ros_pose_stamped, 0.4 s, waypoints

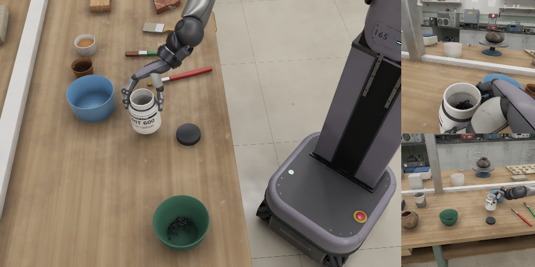R 542 -379 94, 57 40 -72, 57 -82 -1, 64, tips 14 2 105, 18 78 106, 3 79 105, -11 74 102. Camera 959 157 865, -46 -39 -80, -65 76 -1
pose: {position: {x: 0.5421, y: -0.3787, z: 0.0943}, orientation: {x: -0.885, y: -0.275, z: -0.359, w: 0.116}}
gripper: {position: 0.0640}
thumb: {thumb_x: 0.0135, thumb_y: 0.0020, thumb_z: 0.1049}
index: {index_x: 0.0175, index_y: 0.0781, index_z: 0.1055}
middle: {middle_x: 0.0031, middle_y: 0.0790, middle_z: 0.1050}
ring: {ring_x: -0.0108, ring_y: 0.0742, ring_z: 0.1022}

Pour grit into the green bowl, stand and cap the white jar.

pose: {position: {x: 0.5409, y: -0.3790, z: 0.0672}, orientation: {x: -0.884, y: -0.277, z: -0.358, w: 0.116}}
gripper: {position: 0.0491}
thumb: {thumb_x: 0.0145, thumb_y: 0.0320, thumb_z: 0.1019}
index: {index_x: 0.0169, index_y: 0.0605, index_z: 0.1056}
middle: {middle_x: 0.0032, middle_y: 0.0695, middle_z: 0.1052}
ring: {ring_x: -0.0104, ring_y: 0.0711, ring_z: 0.1022}
